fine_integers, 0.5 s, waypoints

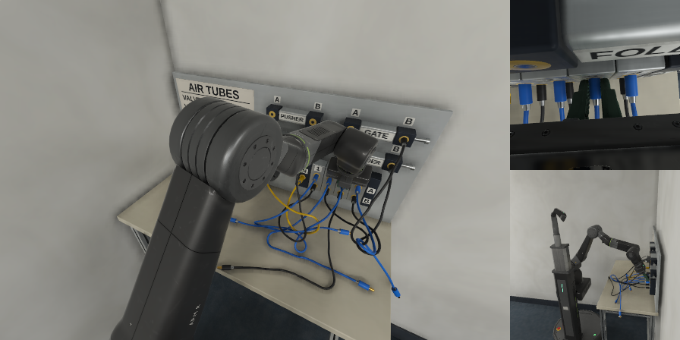R -145 -686 953, 0 -49 -87, -100 0 0, 13. Base. Head -63 37. Camera -132 -81 1416, 36 -71 -60, -89 -45 0
-14503,-68586,95282,19406,-19344,5053,1347,0,0,0,-11006,6475

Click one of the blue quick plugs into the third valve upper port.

-14417,-68366,95290,19413,-19356,5056,3047,2,26,0,-10981,6479
